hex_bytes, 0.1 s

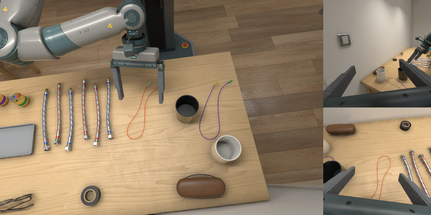R -108 630 266, -2 83 -56, -99 8 15, 128. L 444 435 370, -69 7 -72, -72 -2 70, 128. Camera 751, -6 94 34, 100 6 0

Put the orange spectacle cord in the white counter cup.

8038237FA7D57FA7E5000800800800800800800000
